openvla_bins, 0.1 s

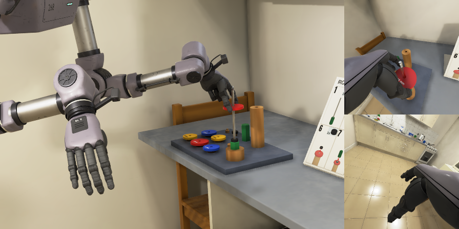R -135 129 1173, 30 94 16, 6 15 -99, 96, tips 15 -12 123, 26 105 124, 5 106 125, -16 106 122, -40 102 103. L 191 -28 1843, 43 90 6, -28 20 -94, 41, tips 15 -9 124, 24 -83 126, 5 -45 62, -12 -43 56, -28 -40 51. Base. Camera 623, -7 -97 -24

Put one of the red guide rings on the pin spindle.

128 128 128 128 128 128 255 128 128 128 128 128 128 128 128 128 128 128 128 128 128 128 129 144 132 128 128 128 68 128 128 128 128 128 128 128 128 128 128 128 128 128 128 128 128 128 128
